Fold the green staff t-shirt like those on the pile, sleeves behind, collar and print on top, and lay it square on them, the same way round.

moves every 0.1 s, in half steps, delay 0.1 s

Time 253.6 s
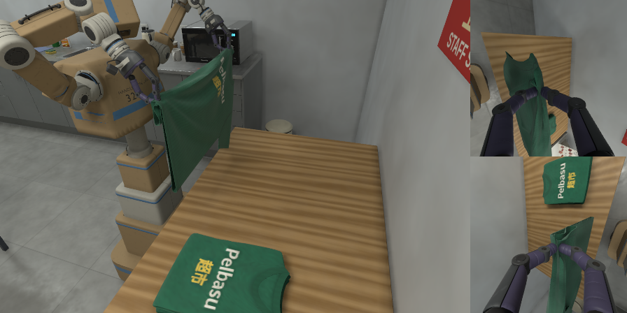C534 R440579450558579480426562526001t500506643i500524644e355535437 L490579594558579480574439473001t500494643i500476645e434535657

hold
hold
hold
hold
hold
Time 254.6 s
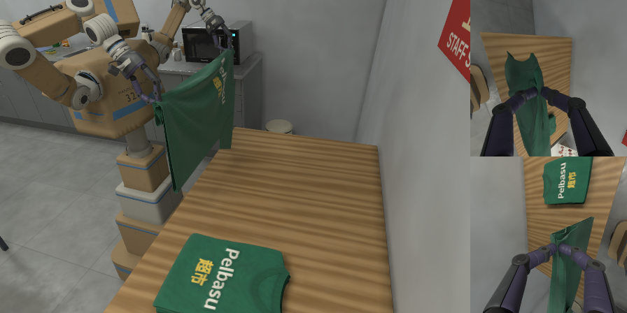C534 R441580450558579480426562526001t500506643i500524644e357536437 L492579594558579480574439473001t500494643i500476645e434535657

R521510493 L519512494e511502493
R522512491 L521514495
R524514490500500498500 L523516493498498499500
R524514490 L525516492
R524516490 L527518492499500496500
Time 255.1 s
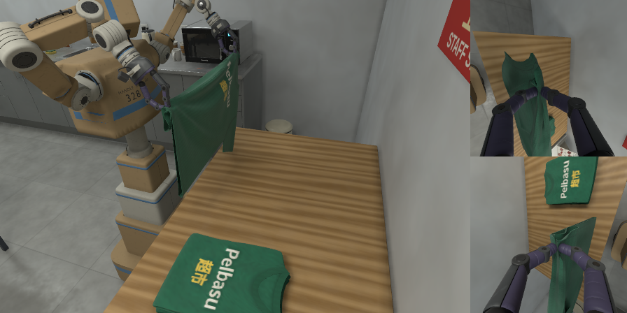C534 R448583448559578480426562526001t500506643i500524644e361537436 L498584592559578480574438474001t500494643i500476645e437536655

R527518492499500496500 L527518492
R529520491 L527520492
R528522489 L527522492
R528522489498500499500 L529524491498500499500
R530524489 L531524491497500497500
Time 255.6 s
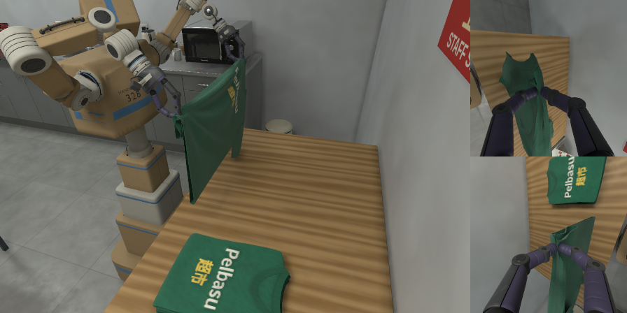C534 R456589445560577480427563526001t500506643i500524644e367539435 L506590589560578480573437474001t500494643i500476645e443538652

R531524491499500496500 L531524491
R530524489 L530526489499500496500
R532526488 L530528489
R534528486500500498500 L532530488
R534530488499500496500e527512502 L535530490500500498500
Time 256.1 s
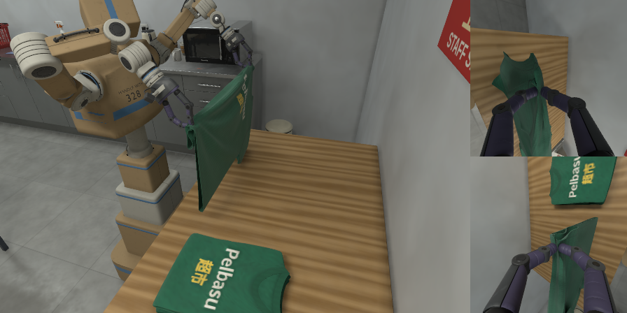C534 R465596442561577479428564525001t500506643i500524644e374543434 L515597586561576479572435475001t500494643i500476645e448542649

R532530488 L534530488499500496500
R532530488 L532530488
R532530488499500496500 L532530488499500496500
R534532488 L532532488
R532532488 L533532490499500496500
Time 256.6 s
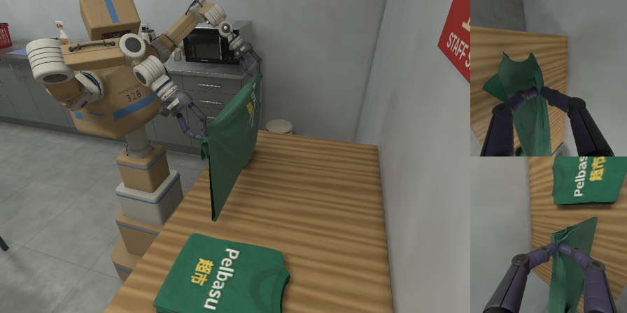C534 R475605438562575478429566525001t500506643i500524644e381546434 L525606583562575479571434475001t500494643i500476645e455547645

R532532488500500498500 L531532491
R530532489497500497500 L531532491
R531532491 L531532491
R531534491499498496500 L530532489497500497500
R528534489e530538495 L528532489
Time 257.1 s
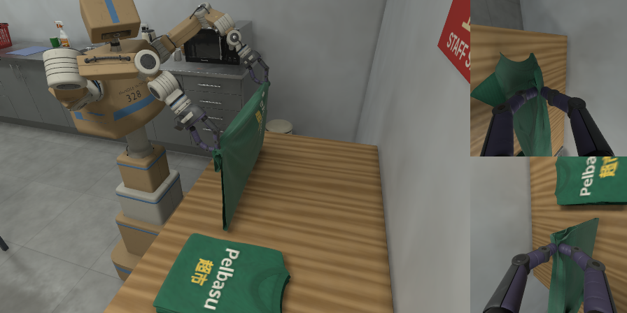C534 R484614435563574478430567524001t500506643i500524644e388552435 L534615580563574479570433476001t500494643i500476645e460552640

R526532490500500498500 L527532492499500496500
R526532490499500496500 L527532492
R527532492 L527530492
R525532492 L525530492499500496500
R522530491 L523530493
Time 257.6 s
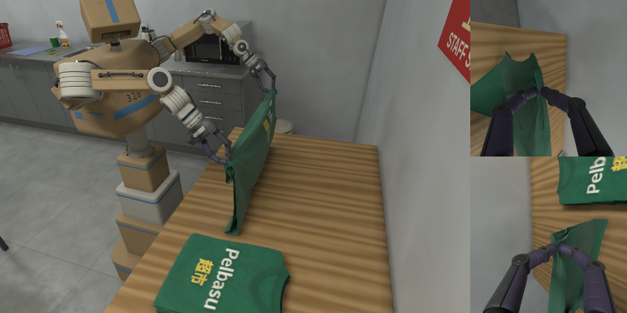C534 R492624432565573478431569524001t500506643i500524644e395560434 L542624577565573478569432476001t500494643i500476645e465558636

R521528493499500496500 L521530493e517536484
R519528494 L521528493498500499500e517540486
R519528494 L519528494e515536484
R517526494498500499500 L517524494500500498500e512528481
R515526494 L517524494
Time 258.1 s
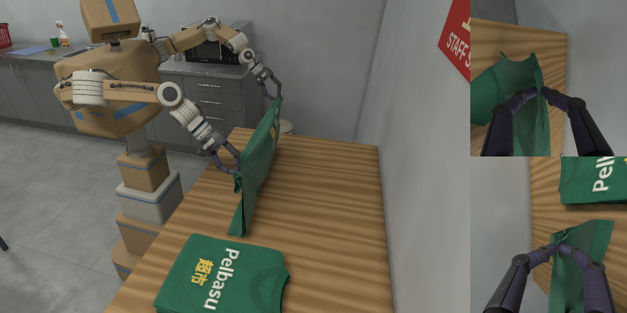C534 R499632430566572478432569524001t500506643i500524644e400566436 L549633575565572477568431477001t500494643i500476645e469566632

R513524495500500498500 L515522494499500496500
R513520495 L513520495
R511520495500500498500 L511520495
R512518497e518530508 L509516496
R507516496e513530505 L508514498
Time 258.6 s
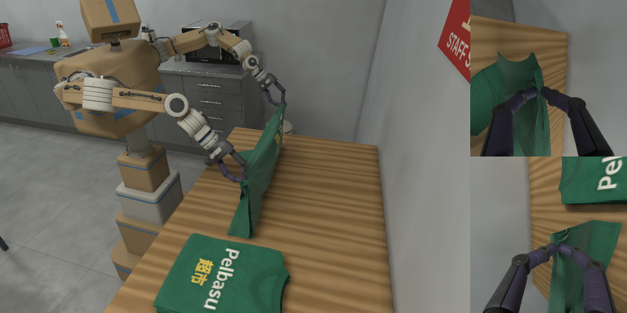C534 R503639428567571477433570523001t500506643i500524644e404571438 L553640573567571477567430477001t500494643i500476645e471572628

R503510497 L504508499500500498500
R500500500500500498500
hold
L497496503
hold
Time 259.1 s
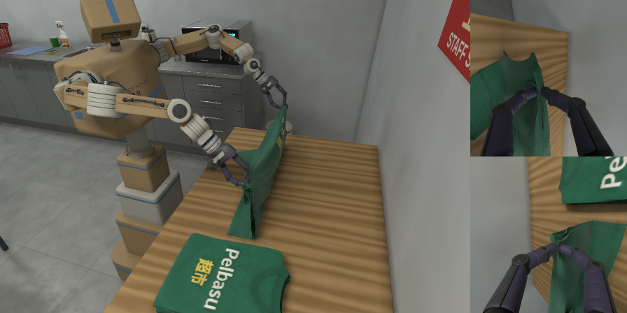C534 R505642428567571477433571523001t500506643i500524644e405574438 L555642572567571477567429477001t500494643i500476645e471574627

hold
hold
hold
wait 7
R490504502 L491504504
R484512504 L485512506
